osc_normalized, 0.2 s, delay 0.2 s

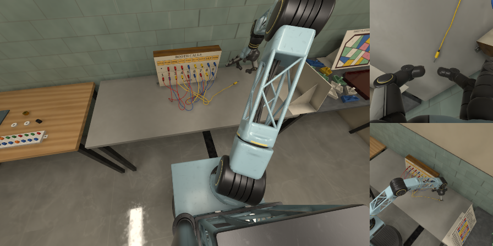R 783 -357 156, 3 -6 -100, 73 68 -2, 26, tips 0 -26 158, 30 123 158, 0 23 160, -30 124 157. Base. Camera 8 193 782, 52 -8 -85, -14 -99 0

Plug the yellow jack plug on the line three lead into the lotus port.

[0.070, 0.025, -0.230, 0.008, -0.017, -0.074, 0.65, 0.000, 0.000, 0.000, 0.000, 0.000, 0.000, 0.000, 0.000, 0.000, 0.000, 0.000, 0.000, 0.000, 0.000, 0.000]
